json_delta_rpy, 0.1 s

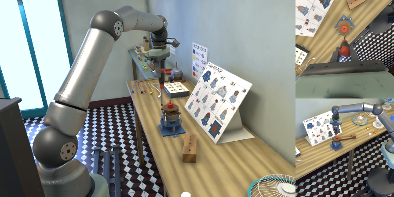R 629 -175 287, 0 0 -100, -95 32 0, 31. Base. Camera -439 -409 610, 89 25 -38, 25 -97 -7

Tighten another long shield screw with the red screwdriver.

{"arm": {"position": {"x": 0.5, "y": -0.2, "z": -0.4}, "rotation": {"roll": -0.1, "pitch": -0.1, "yaw": 10.0}, "grip": 0.20}}
